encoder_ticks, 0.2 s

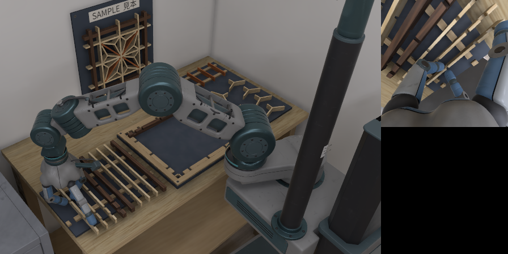R joints -66 8 51 69 4 62 -42, 396 552 834, 1 -5 -100, -11 99 -5, 8, tips 0 -14 157, 123 0 138, 0 14 158, -123 0 138. Torso joints 558. Base. Camera -408 785 1759, 59 -49 -64, -60 -80 5
1300,2136,2627,2835,2098,2754,1567,8,0,-14,157,123,0,138,0,14,158,-123,0,138,558,0,0,2048

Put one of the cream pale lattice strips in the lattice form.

1300,2136,2630,2837,2097,2749,1569,8,0,-14,157,126,0,136,0,13,158,-126,0,136,558,0,0,2048
